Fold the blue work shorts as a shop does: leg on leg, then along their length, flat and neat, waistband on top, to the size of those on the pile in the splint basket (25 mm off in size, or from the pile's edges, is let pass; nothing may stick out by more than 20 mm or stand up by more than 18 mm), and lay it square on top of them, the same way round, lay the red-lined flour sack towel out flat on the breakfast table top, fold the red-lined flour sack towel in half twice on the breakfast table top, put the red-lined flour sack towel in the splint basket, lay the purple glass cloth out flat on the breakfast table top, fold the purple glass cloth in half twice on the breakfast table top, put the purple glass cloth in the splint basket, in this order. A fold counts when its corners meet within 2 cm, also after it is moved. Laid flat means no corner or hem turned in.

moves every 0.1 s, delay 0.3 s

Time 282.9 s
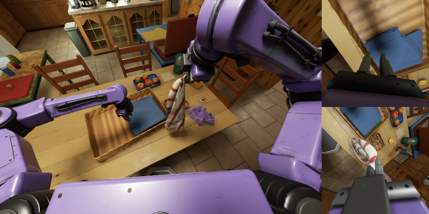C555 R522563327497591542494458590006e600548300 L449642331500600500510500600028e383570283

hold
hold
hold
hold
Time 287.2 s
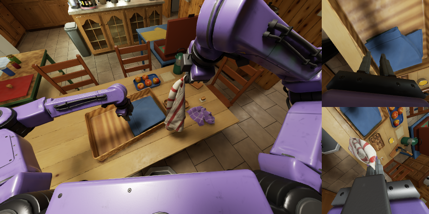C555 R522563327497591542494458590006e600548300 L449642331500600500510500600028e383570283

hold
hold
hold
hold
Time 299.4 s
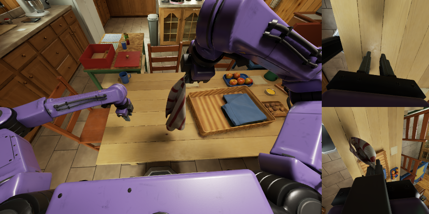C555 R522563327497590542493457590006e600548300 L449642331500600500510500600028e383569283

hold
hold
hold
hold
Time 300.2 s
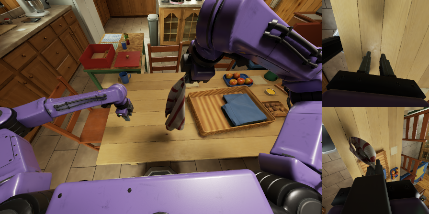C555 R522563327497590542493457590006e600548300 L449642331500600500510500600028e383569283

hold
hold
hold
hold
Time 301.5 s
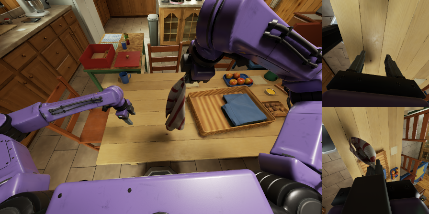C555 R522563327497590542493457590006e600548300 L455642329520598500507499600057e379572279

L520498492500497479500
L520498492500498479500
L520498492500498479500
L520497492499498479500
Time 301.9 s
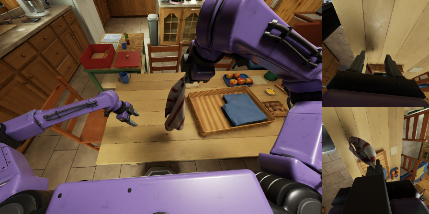C555 R522563327497591542493457590006e600548300 L463642326544590501504498600057e375576273

L520497492499497479500
L519496492499497479500
L519496492500497479500
L518496492500498479500
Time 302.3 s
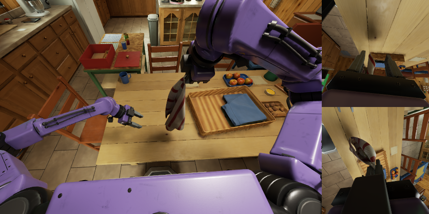C555 R522563327497590542493457590006e600548300 L470641324565576502500497600057e373581268

L519496492500498479500
L518496493499498479500
L518496493499497480500
L514497494500498484500
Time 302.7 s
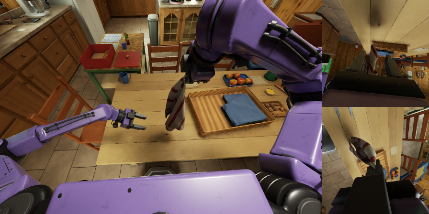C555 R522563327497590542493457590006e600548300 L476640321582557504497498600057e372585264

L510497495500498488500
L505498498
hold
L501500500500500499500
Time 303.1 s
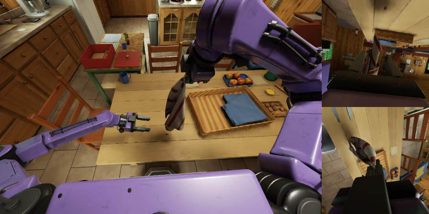C555 R522563327497590542493457590006e600548300 L483639318593537506494500600057e373592261

hold
hold
L505495500500502500475
L510489500500505499500
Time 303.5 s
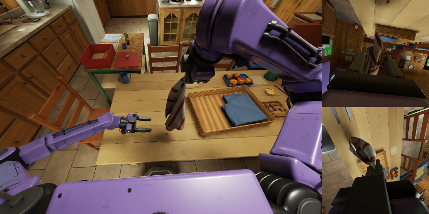C555 R522563327497590542493457590006e600548300 L484638318595531507493500600057e373594260

L518483500500509498500e509505516
L523481499500512498500e513507522
L528481499500514497500e518509527
L530484498500515497500e521508530
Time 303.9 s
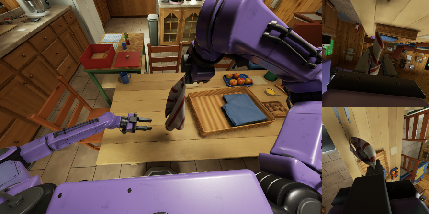C555 R522563327497590542493457590006e600548300 L485638318595531506494501600039e374594262

L532489498500514497500e524509529
L533496497500511498500e524510526
L533501495e522510521
L531506493
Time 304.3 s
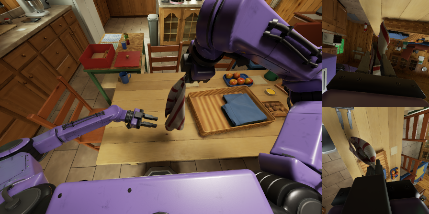C555 R522563327497590542493457590006e600548300 L494630318596527490511500599032e379596270

L524507493
L517507495
hold
L504502499
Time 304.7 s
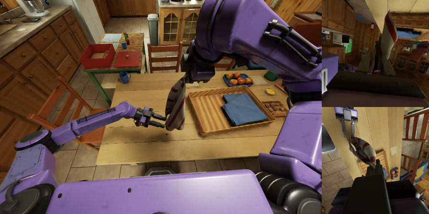C555 R522563327497591542493457590006e600548300 L506630316595526480521500598032e387600278

hold
hold
hold
hold
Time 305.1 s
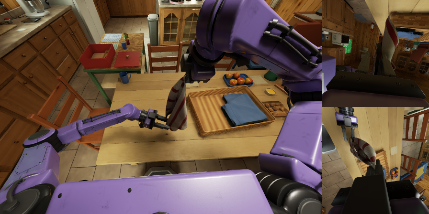C555 R522563327497590542493457590006e600548300 L510632315595526480520500598032e390601280

hold
hold
hold
hold
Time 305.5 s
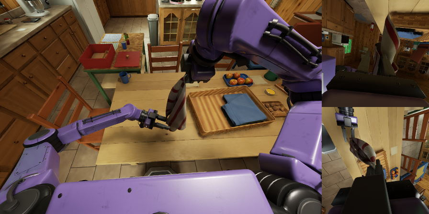C555 R522563327497590542493457590006e600548300 L510632315595526480520500598032e390601280

hold
hold
hold
hold
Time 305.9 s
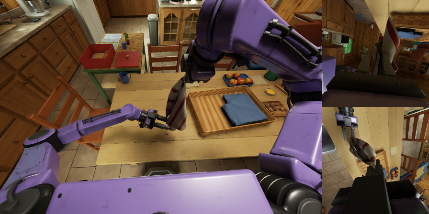C555 R522563327497590542493457590006e600548300 L510632315595526481520500598032e390601280

hold
hold
hold
hold
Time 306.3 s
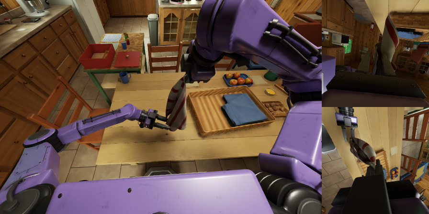C555 R522563327497590542493457590006e600548300 L510632315595526481520500598032e390601280

hold
hold
hold
hold
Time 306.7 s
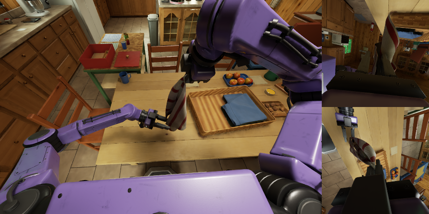C555 R522563327497590542493457590006e600548300 L510632315595526481520500598032e390601280

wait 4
L500500501500501500492
L501501502
L502501503500500500492
L502501503
L502501502500500500493
L501500502
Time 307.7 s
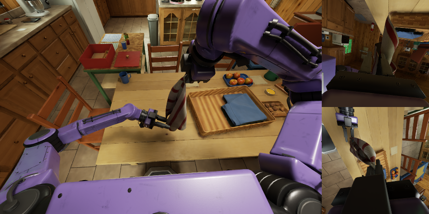C555 R522563327497590542493457590006e600548300 L510632315595526480521500598024e390601281

L501500501500500500497
hold
hold
hold
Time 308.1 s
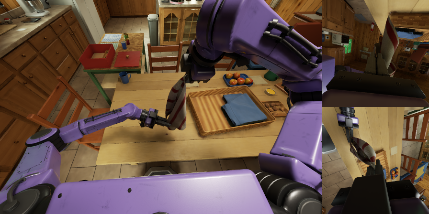C555 R522563327497590542493457590006e600548300 L511632316595526480521500598008e391602281

L500500500500500500497
hold
hold
hold
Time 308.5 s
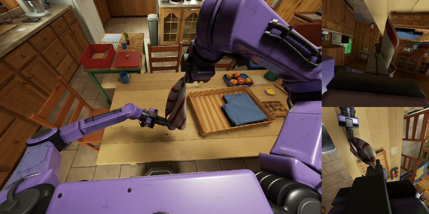C555 R522563327497590542493457590006e600548300 L511632317595526480520500598006e391601281

hold
R500504504 L495499504501499503500
R500510510500500499500 L489498510502498506500
R501517516500501498500 L482497517504496510500
R501521520 L478498521505495512500
R501522522500501498500 L475497523505494514500
R501523522500501498500 L474497524505494514500
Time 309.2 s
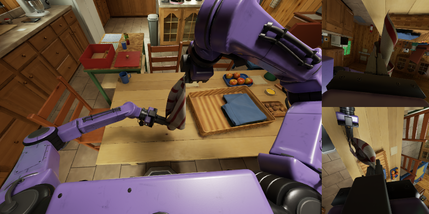C555 R522564328497590543493457590006e600549300 L510632318594529481520500598006e390600282

R501522522e495522509 L475496524505494514500e491475501
R501523522501501498500 L474496524505495514500e493477501
R500522523501501498500 L474496524505495514500e494477501
R501523523 L474496525505494514500e495477501
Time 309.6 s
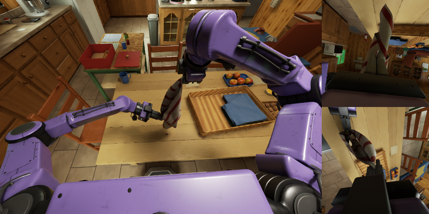C555 R523572335500591542493458590006e599555302 L502631325589544489513497599006e386590282

R501522523500501498500 L474496524506494514500
R501523522500501498500 L474495524506494514500
R501523522501501498500 L473495524505495514500
R500523522501501498500 L473495524505494514500
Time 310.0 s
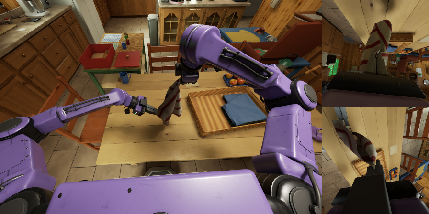C555 R523581344503590543494458590006e597563305 L491629335580560499507492599006e384582282

R501522523501501498500 L473496524505494514500
R501522523500501498500e491521504 L474495524506494515500
R501522522500501498500e490522504 L473495524505495515500e501485503
R501523522500501498500 L473495524505494514500
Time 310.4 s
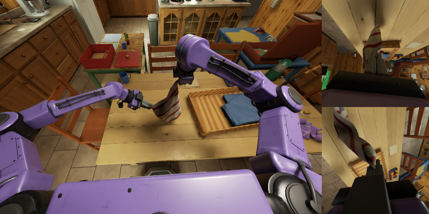C555 R523589352506590543494458590006e595569307 L482628343569572509502486599006e383575283

R501523522501501498500 L473495524505494514500
R500523522501501498500 L473494524506494514500
R501522522501501498500 L473494523506495514500
R501523522500501498500e489517502 L473494523505495514500
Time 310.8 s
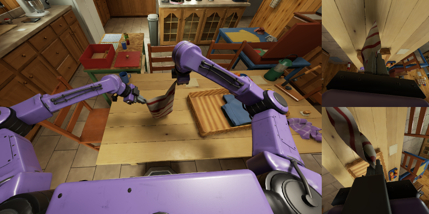C555 R523597360509590542494458591006e592576308 L472626351554582517498481598006e383569284

R501522523500500498500e488517502 L473494523505494514500
R501522523500500498500e489517501 L472494524505494514500
R501522523501501498500e489514501 L472494524506494514500
R501523522501501498500e489512501 L472494524505494514500
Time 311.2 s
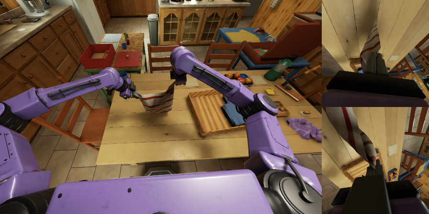C555 R523605368512590542494458591006e589582309 L463624360539589526495474596006e384564285

R501523522501501498500e488510502 L472492523506494514500
R501523522501501498500e488509502 L472493523505494514500
R501522522501501498500e488508502 L472492523506494515500
R500521522501501498500e487507502 L473493523505494514500
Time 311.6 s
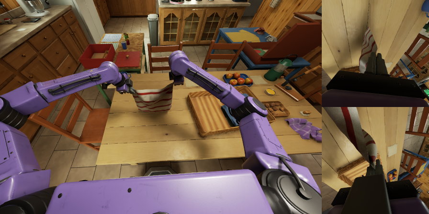C555 R524613376514589542494458591006e584587310 L453622368521592534493467594006e387560286

R501517518 L478494518504496512500
R500513513500500499500 L484495513503497508500
L492497507
R500502502
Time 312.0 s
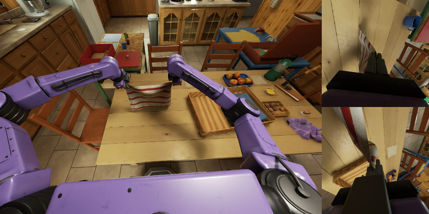C555 R524621384517589543494458590006e580590310 L443619376503592540493460591006e390557288

L499499500
hold
R500500500
hold
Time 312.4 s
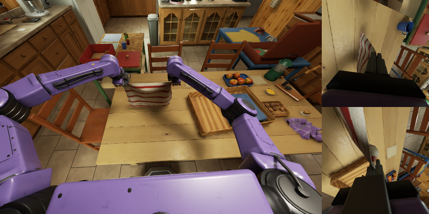C555 R524623387518589542494458591006e578591311 L440619379497591542494458591006e391556289

hold
hold
hold
hold
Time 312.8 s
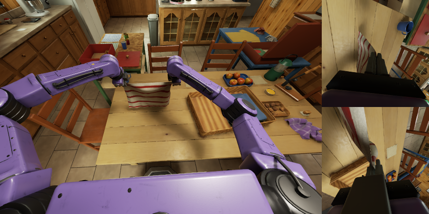C555 R524623387518589543494458590006e578591311 L440618378497591542494458591006e391556289

hold
hold
hold
hold
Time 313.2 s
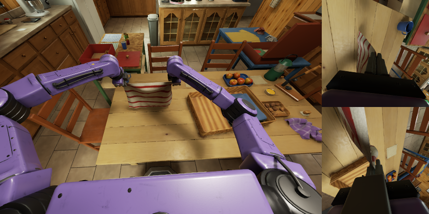C555 R524623387518589543494458590006e578591311 L440618378497591542494458591006e391556289

hold
hold
hold
hold
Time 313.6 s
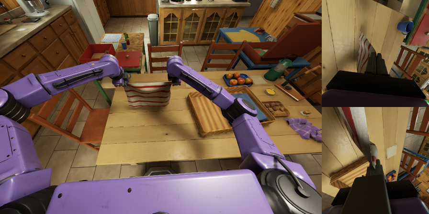C555 R524623387518589543494458590006e578591311 L440618378497591542494458591006e391556289

hold
hold
hold
hold
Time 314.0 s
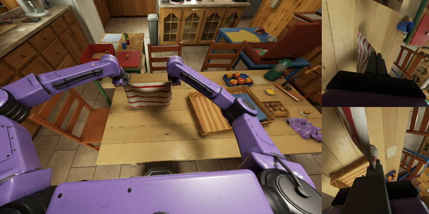C555 R524623387518589543494458590006e578591311 L440618378497591542494458591006e391556289

hold
hold
hold
hold
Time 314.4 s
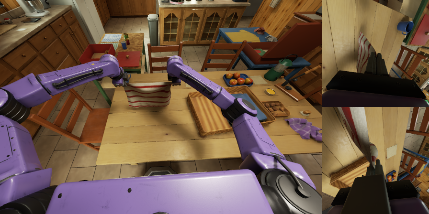C555 R524623387518589543494458590006e578591311 L440618378497591542494458591006e391556289

hold
hold
hold
hold
